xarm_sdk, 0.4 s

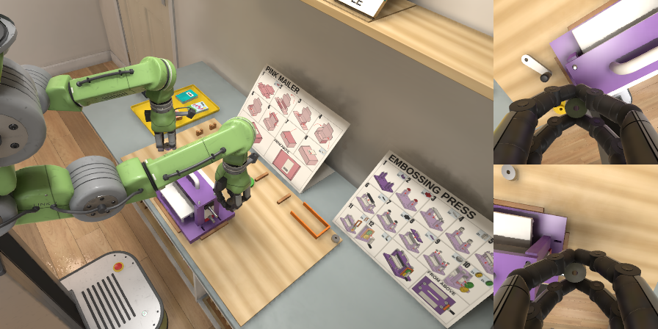R 458 -257 163, -1 -1 -100, 20 -98 1, 0, tips 19 -7 146, 18 5 146, -18 5 146, -18 -6 146. L 412 12 190, 1 0 -100, -51 -86 0, 0, tips 19 5 146, 18 -6 146, -18 -5 146, -18 6 146. Base. Camera 117 -642 895, 47 48 -74, 77 -63 9
right.set_servo_cartesian([458.1, -256.5, 162.8, 179.6, 0.5, 11.3])
right.set_gripper_position(0)
right.move_thumb(18.8, -6.6, 145.9)
right.move_index(18.4, 4.8, 145.8)
right.move_middle(-18.4, 5.4, 146.2)
right.move_ring(-18.4, -6.0, 146.0)
left.set_servo_cartesian([412.1, 12.0, 189.9, -179.7, -0.4, -30.5])
left.set_gripper_position(0)
left.move_thumb(19.1, 5.3, 145.9)
left.move_index(18.4, -6.1, 146.1)
left.move_middle(-18.4, -5.3, 146.1)
left.move_ring(-18.4, 6.2, 146.1)
base.move(0.0, 0.0, 0.0)

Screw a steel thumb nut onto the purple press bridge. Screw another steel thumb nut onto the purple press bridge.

right.set_servo_cartesian([445.6, -196.6, 169.9, 180.0, 0.0, 14.6])
right.move_thumb(18.6, 1.5, 142.3)
right.move_index(18.4, -7.6, 140.0)
right.move_middle(-18.4, -7.0, 140.0)
right.move_ring(-18.4, 6.6, 140.0)
left.set_servo_cartesian([391.1, -4.1, 169.8, -179.9, 0.3, -15.5])
left.move_thumb(18.9, -2.2, 142.0)
left.move_index(18.4, 6.2, 140.1)
left.move_middle(-18.4, 6.9, 140.2)
left.move_ring(-18.4, -6.5, 140.2)
base.move(0.0, 0.1, 0.0)
